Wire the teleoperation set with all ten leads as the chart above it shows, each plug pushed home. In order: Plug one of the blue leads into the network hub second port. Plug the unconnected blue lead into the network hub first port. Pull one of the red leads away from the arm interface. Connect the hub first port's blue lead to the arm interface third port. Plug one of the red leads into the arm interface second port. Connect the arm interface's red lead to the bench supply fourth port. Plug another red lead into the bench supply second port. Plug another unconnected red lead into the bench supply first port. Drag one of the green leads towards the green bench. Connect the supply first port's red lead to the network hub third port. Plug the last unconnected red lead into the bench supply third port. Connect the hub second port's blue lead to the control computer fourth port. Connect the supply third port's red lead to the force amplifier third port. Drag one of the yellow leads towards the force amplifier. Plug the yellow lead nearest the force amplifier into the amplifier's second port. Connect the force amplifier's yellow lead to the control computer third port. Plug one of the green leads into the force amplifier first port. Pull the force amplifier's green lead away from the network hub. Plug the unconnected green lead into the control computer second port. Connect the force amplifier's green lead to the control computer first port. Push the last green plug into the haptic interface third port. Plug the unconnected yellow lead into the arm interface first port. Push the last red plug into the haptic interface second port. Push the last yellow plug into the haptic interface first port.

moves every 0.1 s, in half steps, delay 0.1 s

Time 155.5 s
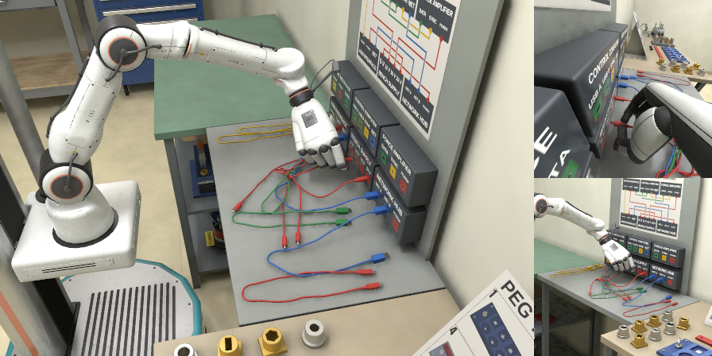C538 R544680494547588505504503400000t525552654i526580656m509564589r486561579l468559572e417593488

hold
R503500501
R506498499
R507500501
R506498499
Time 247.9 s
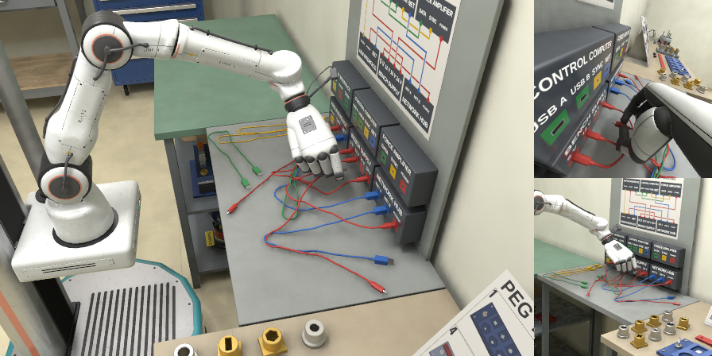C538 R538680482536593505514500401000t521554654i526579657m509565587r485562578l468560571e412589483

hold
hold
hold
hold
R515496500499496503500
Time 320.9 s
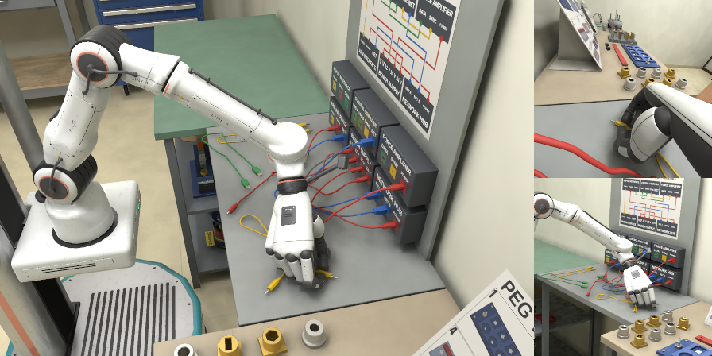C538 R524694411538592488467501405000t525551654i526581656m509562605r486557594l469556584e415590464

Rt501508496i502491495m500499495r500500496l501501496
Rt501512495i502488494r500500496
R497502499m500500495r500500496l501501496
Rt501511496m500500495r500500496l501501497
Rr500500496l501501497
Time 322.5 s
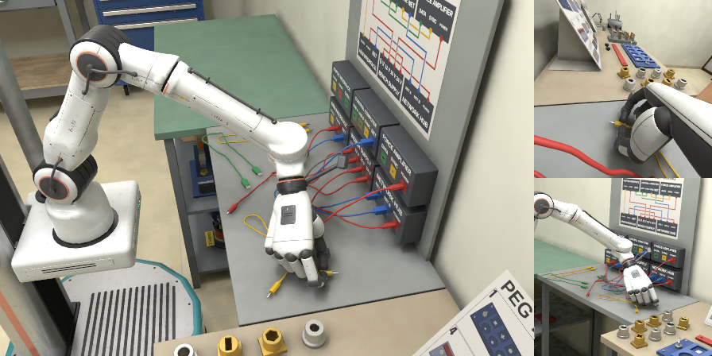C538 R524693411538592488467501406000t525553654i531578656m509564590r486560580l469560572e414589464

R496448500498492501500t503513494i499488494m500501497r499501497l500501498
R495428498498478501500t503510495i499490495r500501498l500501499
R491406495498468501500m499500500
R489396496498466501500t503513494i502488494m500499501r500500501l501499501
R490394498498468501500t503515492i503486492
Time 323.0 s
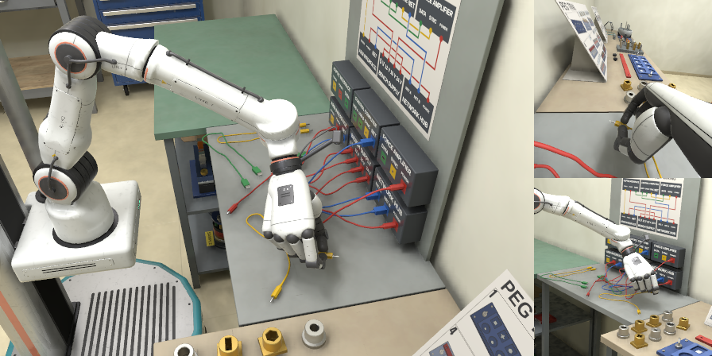C538 R523676410539592492481499402000t524554654i526579656m509565587r486562578l468561571e404584465

R492394497497468499500t503518491i503484491m500500501
R496402506497470499500t504520489i503481489
R504416520498472501500t503518490i502484490
R518440547498480501500t504520489i503482489
R532470573t504518490i503484490
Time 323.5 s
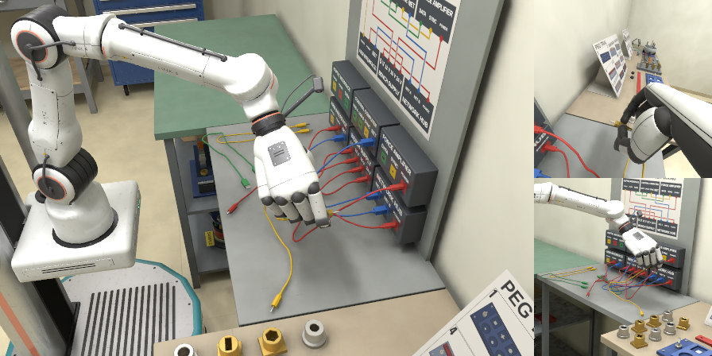C538 R522649412539592501511497401000t525554654i527579656m509564589r486561579l469560571e389580467

R542490593499498498500t504520489i502481489
R546498596t504517490i501483490
R545506585t504520489i504482489
R551516567502498499500t504522487i503480487
R553530542t504523486i503478486
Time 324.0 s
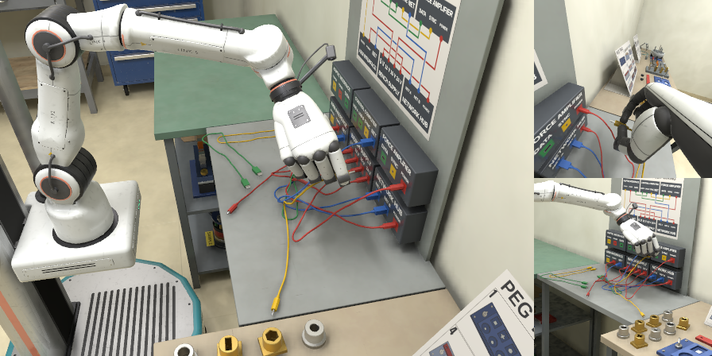C538 R533645435539592502515496401000t525554654i528579656m509564589r486561579l469560571e395581470

R554538525
R540532511
R517514504
hold
Rt504522487i504480488
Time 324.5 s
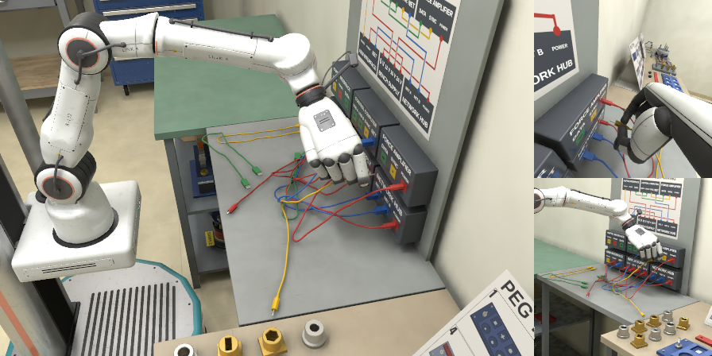C538 R545653443539592503515496401000t525554654i526578656m509564589r486561579l469560571e407585471

Rt503518490i503484491m500500499r500501499
Rt503514493i502488494m500501498r499501498l500501499
Rt503510494i502491495
Rm501500500r499500500
R504498500499498503500m500499501r500500501l501499501
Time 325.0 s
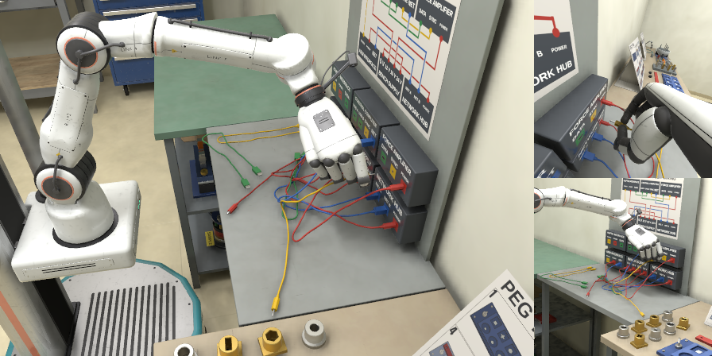C538 R545653443539592503516496401000t525553654i526579656m509565587r485562577l468561571e407585471

R523494503498496512500
R535494507496494517500
R536498508498496512500t503513494i502490495m500500501l501500501
R528498505t503515492i502487493
R517496504t503518491i502485492
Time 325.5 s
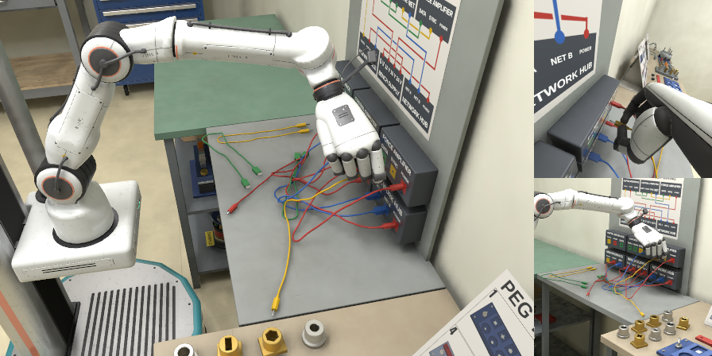C538 R552652444530595503519497402000t525553654i527578656m509564588r485562579l468560572e416590472

R510496502t503519490i503484491
Rt503515492i503488493m500500499r500500499l500500499
Rt503511494i502491495
Rl501500500
R497498499m500500501
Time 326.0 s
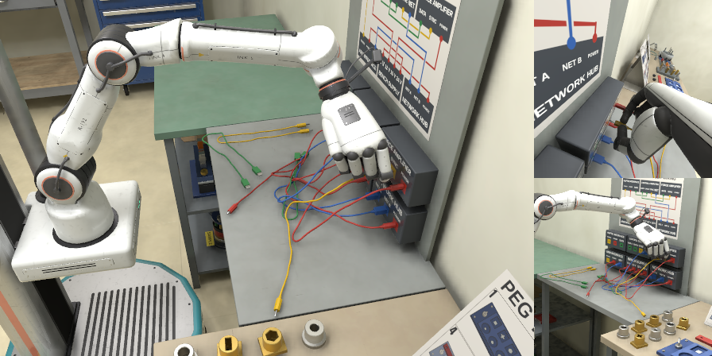C538 R554652444531595503519497402000t525553654i527579656m509564588r486562578l468560571e419592472

hold
hold
hold
R496498500
hold
hold
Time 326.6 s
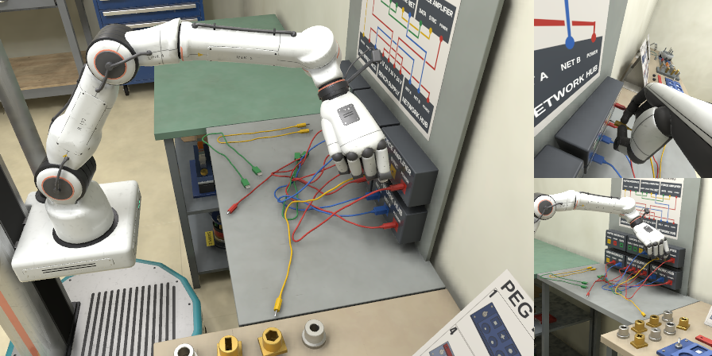C538 R553652444531595503519497402000t525553654i526579656m509564589r486562578l469560571e419592472

hold
R503498501
R507498501
R510498502
R507498501
R503498501
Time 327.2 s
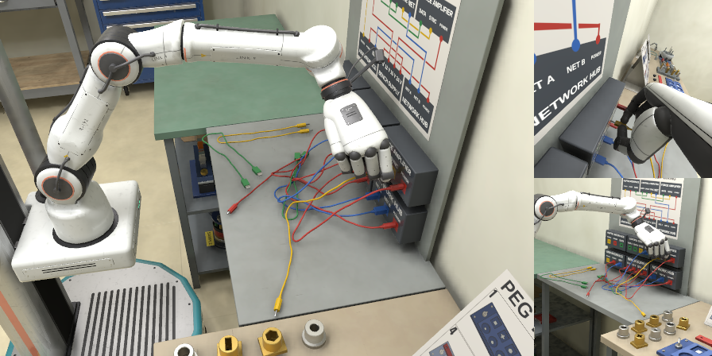C538 R555652445531595503519497402000t525553654i526579656m509564589r486562578l469560571e420593472

Rt503513493i502489494r500500501
Rt503516492i502486493
Rt504518490i503484491
Rt504522488i504481489
R501498502499502498500t505524486i505479487
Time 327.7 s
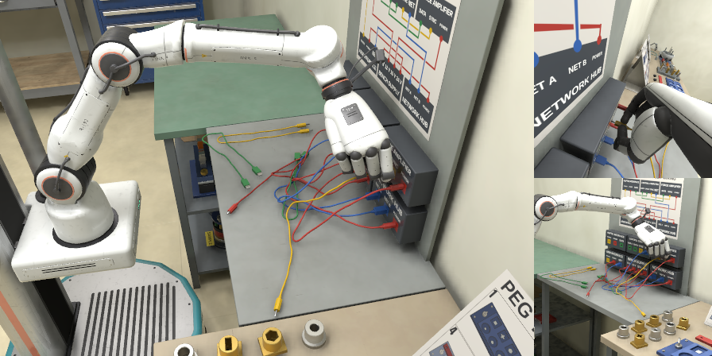C538 R555652445531595503519497402000t525554654i527579657m509564589r486561579l469560572e421593472

R503500503500504496500
R506502504501504493500
R511502504501504491500
R512500503501504493500
R515500504
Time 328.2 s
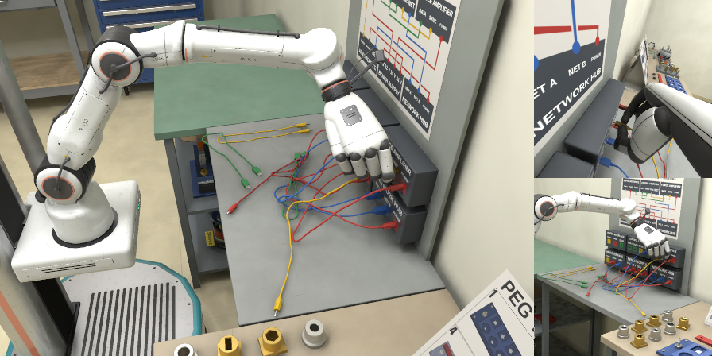C538 R557653445536593502515496401000t524554654i526579657m509564589r486561579l469560572e421593472

R515498504
R515500504
hold
Rt504522487i505477485
hold
hold
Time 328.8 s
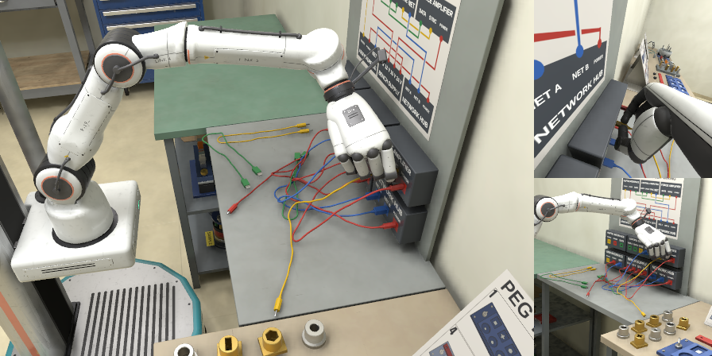C538 R558653446537593502515497401000t523554654i526579657m509564589r486561579l469560572e422594472

Rt502512494i502488493
R506500504t501500500i500499500
Rt501499500i500501500
Rt501498500i500502500
Rt501497500i500502500
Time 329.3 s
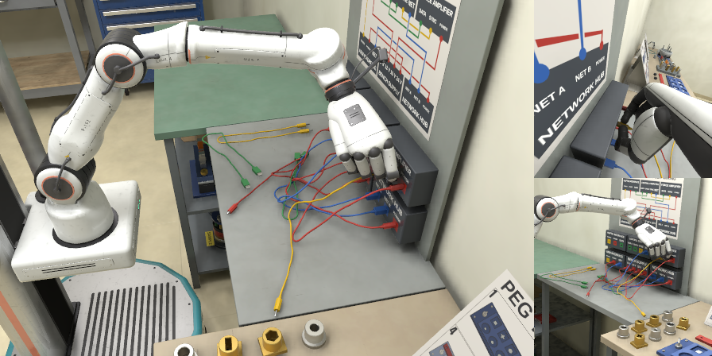C538 R559652446537593502515497401000t523553654i526581657m509564589r486561579l469560572e422594473

Rt500497500i500502500
Rt500496501i499504500m500498506r500497504l501498505
Ri499504500m500497510r500498504l500498504
R497498499t501498501i499504500m500497511r500497509l501497508
Rt501499500i500501500m500500509r500499506l500499505
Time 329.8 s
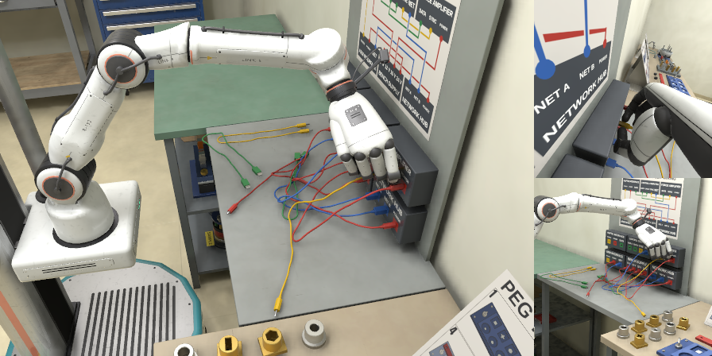C538 R560653446537593502515497401004t523549655i525586657m509561596r486559583l469558576e423595473

Ri500499500m500501506l500500504
R497498497m500500503r500500503l501500502
R495498498m500500503r500500503l501500502
Rr500500503l501500502
R493496499r500500503l500500502
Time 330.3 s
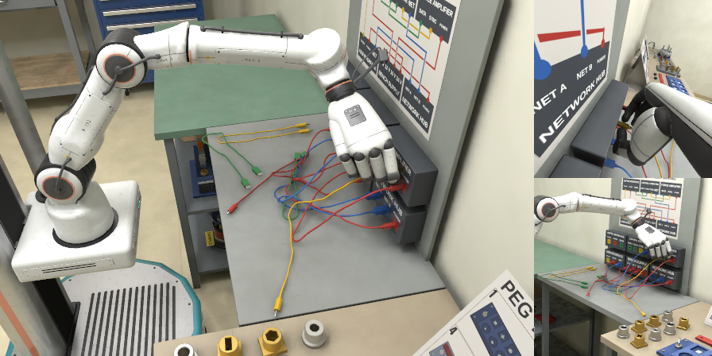C538 R559653446537593502515497401004t524548655i525586657m509561605r486558591l469557582e423594473

R488492498r500499502
R479486496l501499501
R467480495l501499501
R459480491
R457478492
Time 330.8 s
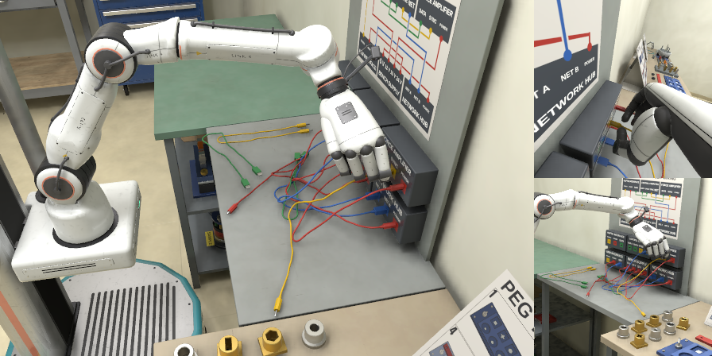C538 R555651445537593502515497401004t524548655i525586657m509561605r486557593l470556584e418591472

R466484493
hold
hold
hold
hold
